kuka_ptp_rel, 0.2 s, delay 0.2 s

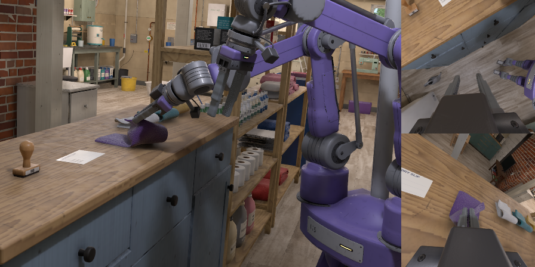R joints -6 11 105 -55 69 46, 554 -304 1118, 38 -73 -57, -58 -67 47, 4. L joints -4 13 70 10 76 -65, 516 94 1208, 15 -19 -97, -92 -38 -7, 40. Torso joints 323. Camera 1070 1073 1381, -45 -87 -20, -89 45 8

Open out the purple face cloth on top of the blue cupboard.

R: PTP_REL {A1 -2.05, A2 1.72, A3 3.50, A4 -2.62, A5 1.59, A6 -1.19}
R: GRIP(3.6)
